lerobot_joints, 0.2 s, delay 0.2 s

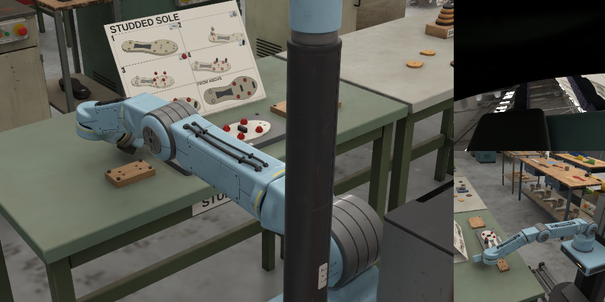R joints -4 78 -4 34 -79 92 -100, 786 -121 894, 3 -81 -59, 100 3 1, 49. Torso joints 529. Base. Camera -486 617 1608, 71 -54 -45, -61 -79 -3
{"j1.pos": -3.8, "j2.pos": 77.8, "j3.pos": -4.0, "j4.pos": 33.6, "j5.pos": -79.2, "j6.pos": 92.0, "j7.pos": -99.9, "grip.pos": 69, "t1.pos": 529.5, "forward.pos": 0.0, "left.pos": 0.0, "turn_left.pos": 0.0}

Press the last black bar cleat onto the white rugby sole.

{"j1.pos": -3.9, "j2.pos": 77.8, "j3.pos": -4.3, "j4.pos": 33.8, "j5.pos": -79.4, "j6.pos": 92.0, "j7.pos": -100.0, "grip.pos": 58, "t1.pos": 529.4, "forward.pos": 0.0, "left.pos": 0.0, "turn_left.pos": 0.0}
